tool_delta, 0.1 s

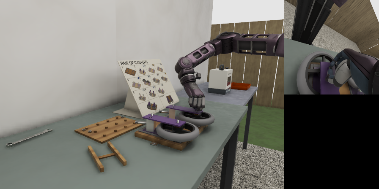R 225 231 778, 0 100 1, 34 1 -94, 3, tips 14 26 90, 16 48 92, 6 36 59, -8 33 53, -18 33 48. Base. Camera 307, 0 21 98, 100 -1 0

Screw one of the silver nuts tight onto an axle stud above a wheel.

R500499500500500557497t501505498i501494497m500500497r500500499l501501498 B500500500
